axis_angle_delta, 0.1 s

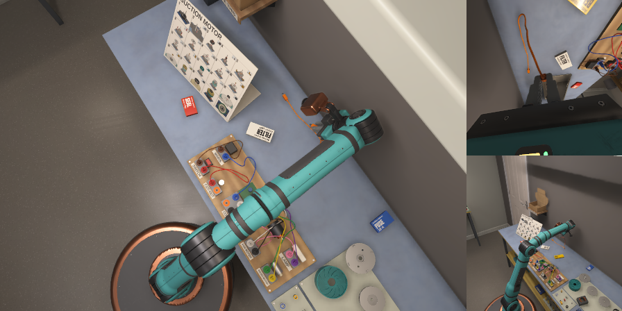R 838 -152 204, 5 46 -88, -100 10 -1, 11. Base. Camera 386 -119 1268, 19 14 -97, 56 -83 -1

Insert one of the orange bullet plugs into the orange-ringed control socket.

position: -3.8 0.2 4.1; rotation: -0.79 0.00 0.61 18.9; gripper: 0.0
base: 0.0 0.0 0.0
